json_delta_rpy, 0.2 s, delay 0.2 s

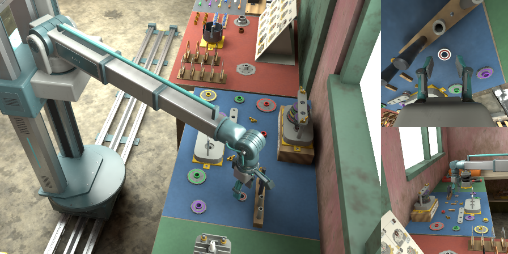R 832 -401 50, 0 0 -100, -57 -82 0, 51. Camera 788 -1183 1134, -12 69 -72, 99 17 0

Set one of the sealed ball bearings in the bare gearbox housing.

{"arm": {"position": {"x": 0.0, "y": 0.0, "z": -8.5}}}
